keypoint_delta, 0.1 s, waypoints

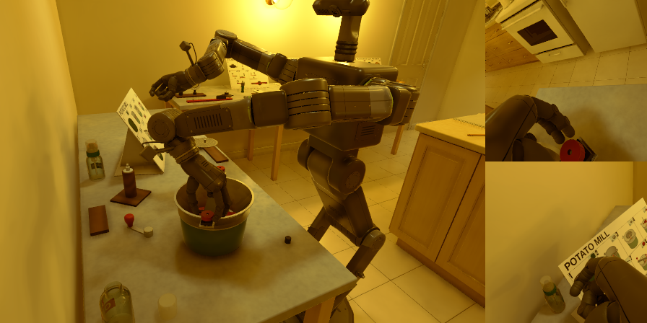R -286 252 996, -57 64 -51, -66 0 75, 27, tips 16 17 106, 16 76 107, 6 44 74, -10 40 66, -22 39 60. L -65 414 585, 0 100 0, -93 0 36, 41, tips 15 -19 125, 23 -74 126, 6 -75 125, -10 -40 66, -21 -39 59. Base. Camera 584, 2 43 90, 100 -5 0

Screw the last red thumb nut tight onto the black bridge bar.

R499499500499502503505502496t500500500i501500501m500500500l500500500 L501501499504500456495500544t499500500m500501500r500500500l500500500 B500500500
